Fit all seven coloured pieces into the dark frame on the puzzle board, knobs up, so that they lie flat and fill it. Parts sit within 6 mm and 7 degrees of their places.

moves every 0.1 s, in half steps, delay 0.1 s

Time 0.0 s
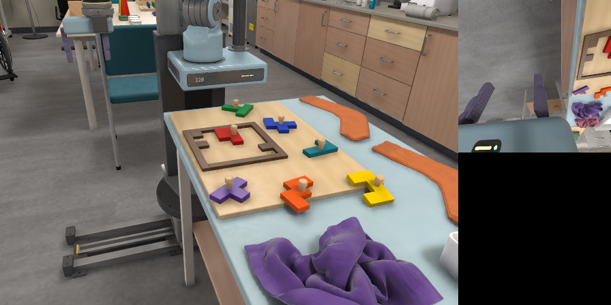C527 R425551469500600500594500533072e449456534

hold
R500506500
R500520500e500518500
R500536500e500536500
R500546500e500544500
R500548500e498544498
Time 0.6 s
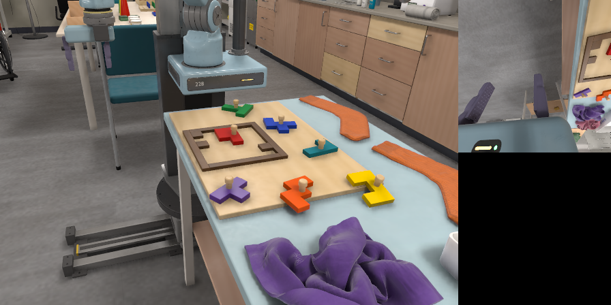C527 R425556469500600500594500533072e449460534

R500548500e498544498
R500536500e502538502
R500518500e503528507
hold
hold
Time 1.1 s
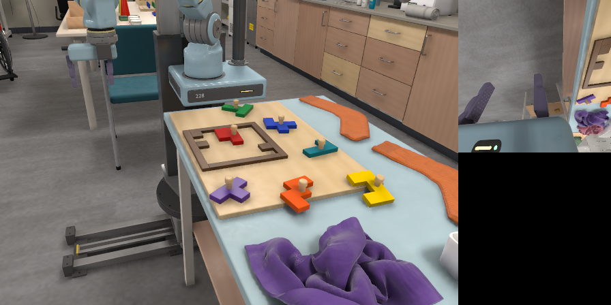C527 R425565469500600500594500533072e449471534

hold
hold
R502502500500500500460
R512504500500500500460
R528508501500500500462
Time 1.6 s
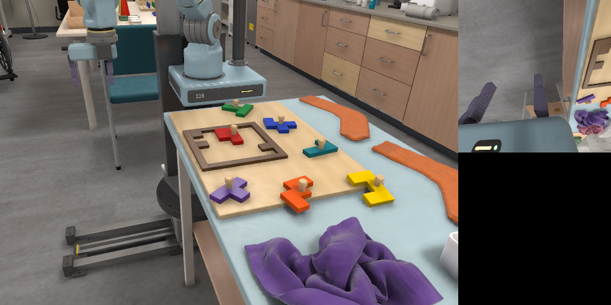C527 R426566469500600500595500533063e449471534

R554516504
R576522506
R590524506
R600526508
R603528506
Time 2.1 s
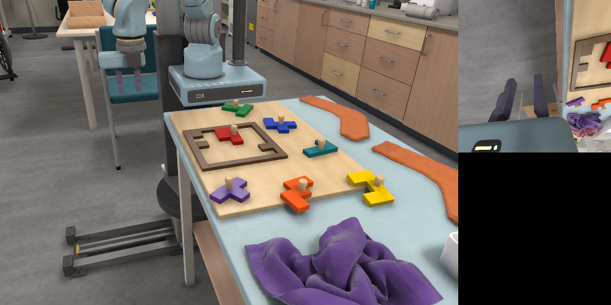C527 R444571470500600500595500533030e457470534

R603528506
R601528506
R602528508
R602528508
R603528506
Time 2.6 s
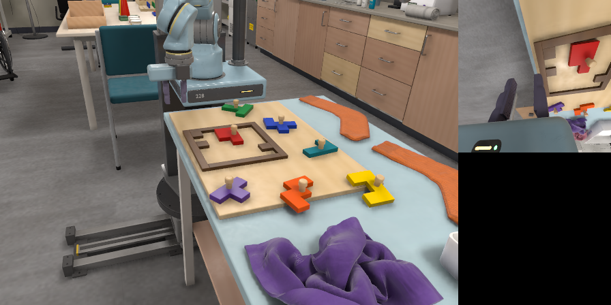C527 R470578472500600500595500533030e470470531

R603528506
R601526506500500498500
R594526507
R584524505
R560516503
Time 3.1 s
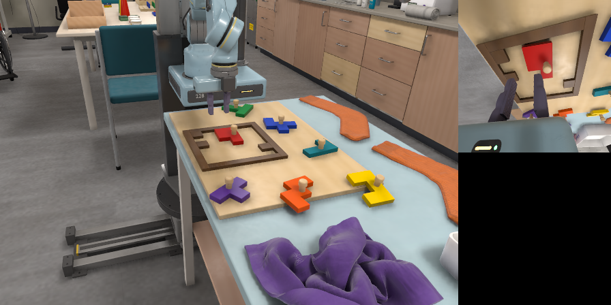C527 R500586474500600500594500533030e485473527

R536510502
R516504501
hold
hold
hold
R499518496
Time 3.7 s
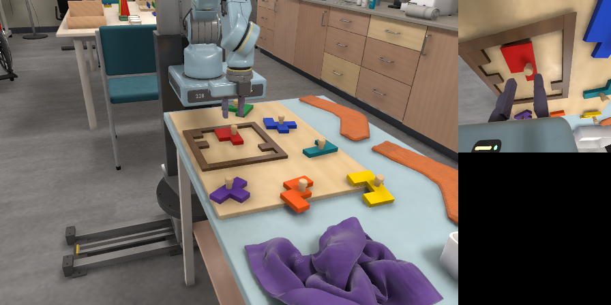C527 R507588474501600500594500533030e491475526

R499534492500498500500
R499534492
R500524498
R500520500
R500518500
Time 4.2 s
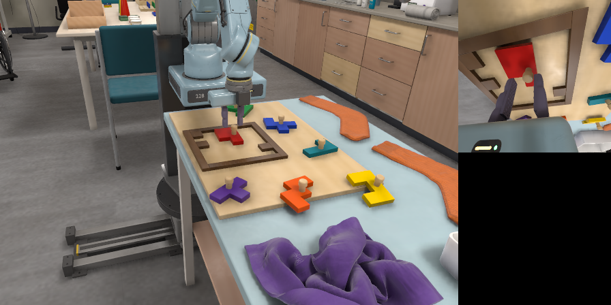C527 R507594473501600500594499534030e491479521

R498512500
R496508499
R496504499
hold
hold
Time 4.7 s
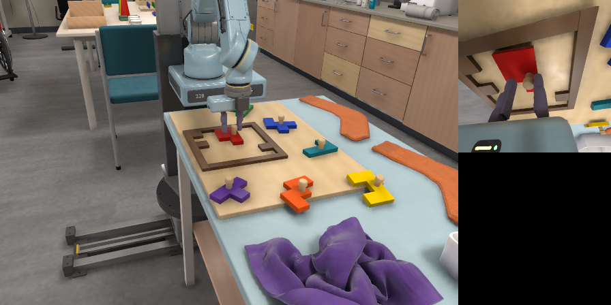C527 R506598473501600500594499534030e491481520

R500500500500500500469
hold
hold
hold
hold
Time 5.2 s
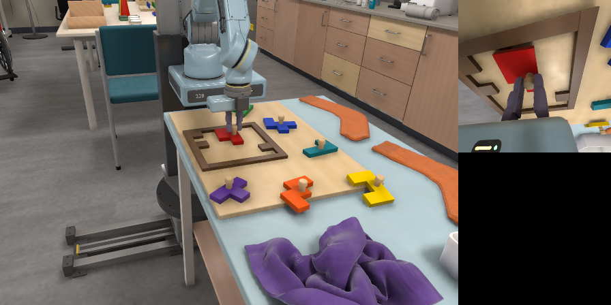C527 R506598473501600500594499534016e491481520

hold
hold
hold
R500488500500502500500
R500474500500506500500
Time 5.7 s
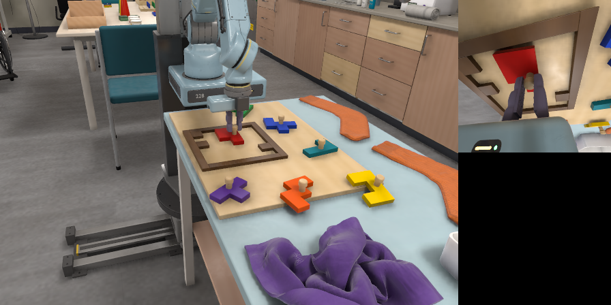C527 R506598473501600500594500534015e491481520

R502456500500518500500
R504444501500534500500
R506452501500550500500
R506470501502560500500
R506488499502564500500
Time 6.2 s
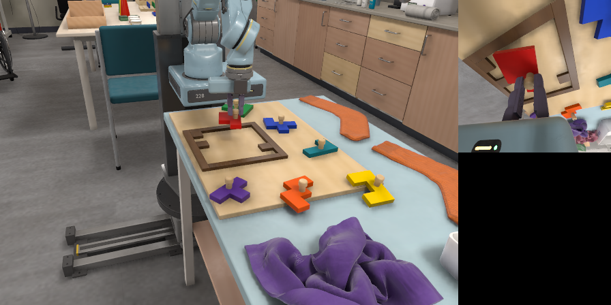C527 R507586473501600499600499503015e493475527

R506496501500566500500
R506500501500564500500
R508500501500566500500
R508500501500566500500
R506500501500566500500
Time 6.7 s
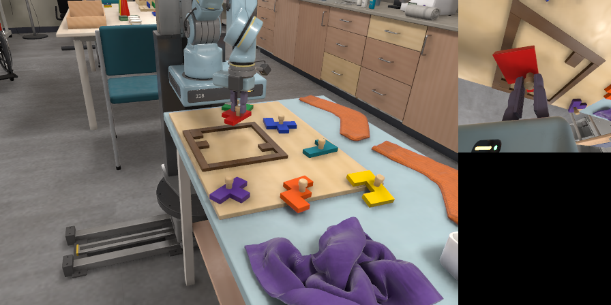C527 R509585473501600499582499443015e500475529

R506502501500562500500
R506504501500558500500
R506508503500546500500
R502510500500532500500
R500510500500516500500
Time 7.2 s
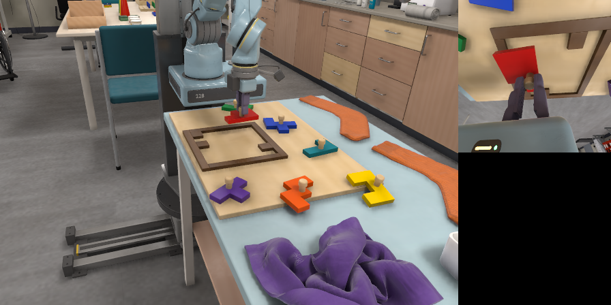C527 R511586474500600499543499410015e508476531

R500508500
hold
hold
hold
R500510500
R500520500
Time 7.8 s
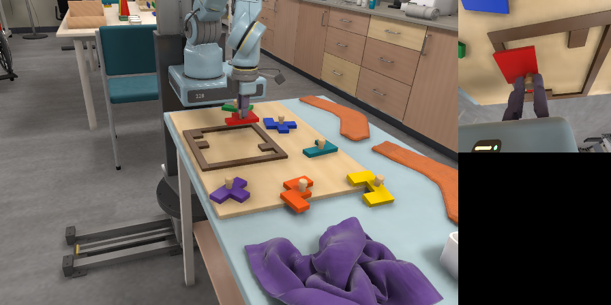C527 R511587474500600499539499408015e509477530

R500526498
R500528500
R500526500
R500520500
R502514500
